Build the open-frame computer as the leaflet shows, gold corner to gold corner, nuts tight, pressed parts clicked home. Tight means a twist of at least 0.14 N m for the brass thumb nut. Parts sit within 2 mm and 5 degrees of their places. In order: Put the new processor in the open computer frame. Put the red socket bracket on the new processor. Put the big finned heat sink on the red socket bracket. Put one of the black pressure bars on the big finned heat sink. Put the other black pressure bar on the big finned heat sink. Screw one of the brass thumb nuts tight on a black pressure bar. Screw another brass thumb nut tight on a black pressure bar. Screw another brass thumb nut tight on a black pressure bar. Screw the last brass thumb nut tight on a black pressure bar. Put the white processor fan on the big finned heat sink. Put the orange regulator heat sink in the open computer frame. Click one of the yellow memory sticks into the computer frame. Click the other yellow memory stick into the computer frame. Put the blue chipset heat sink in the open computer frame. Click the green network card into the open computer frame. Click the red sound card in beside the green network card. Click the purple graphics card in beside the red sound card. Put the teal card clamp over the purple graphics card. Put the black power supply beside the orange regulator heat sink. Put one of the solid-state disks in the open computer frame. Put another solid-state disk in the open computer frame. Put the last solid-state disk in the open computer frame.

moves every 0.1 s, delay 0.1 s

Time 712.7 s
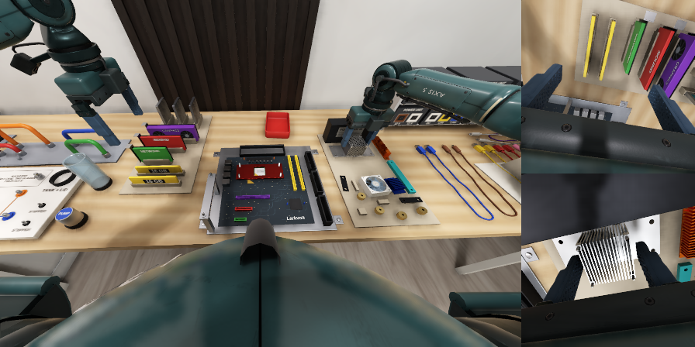C550 R584599366501600499600499503068e610537297 L423563341500600500499500600110e381524281 E500550

hold
R500500500500500500460
R500500500500500500460
R500500500500500500460
R500500500500500500460
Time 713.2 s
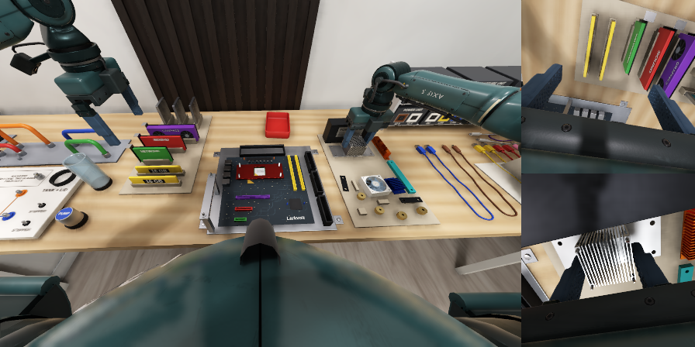C550 R584600366501600500600499503056e610537297 L423563341500600500499500600110e381524281 E500550

R500500500500500500490
R500500500500500500490
R500500500500500500490
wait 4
R498491499
R495483498
R484478495
R473479491
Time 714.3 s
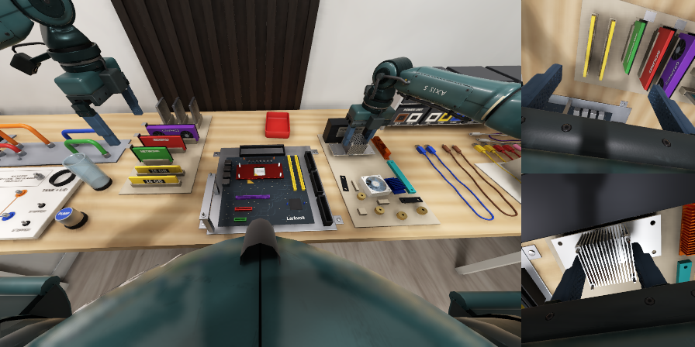C550 R583596366501600500600499504055e610536296 L423563341500600500499500600110e381524281 E500550

R462483488
R455488486
R453492485
R452494484
R452495484e482493512
